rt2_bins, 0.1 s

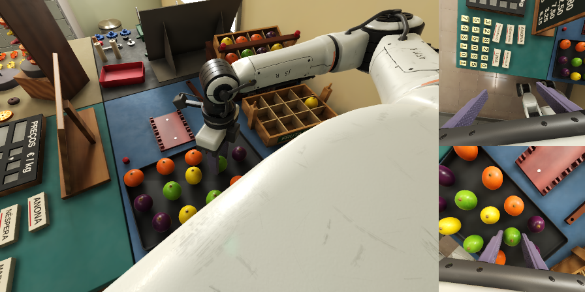R 359 -258 43, 0 0 -100, 39 -92 0, 47. L 364 249 279, 0 0 -100, 0 -100 0, 128. Base. Head -42 52. Camera 126 -50 514, 46 -41 -79, -67 -74 0

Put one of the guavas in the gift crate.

0 128 127 137 128 128 128 162 128 128 128 128 128 128 0 128 128 128 128 128
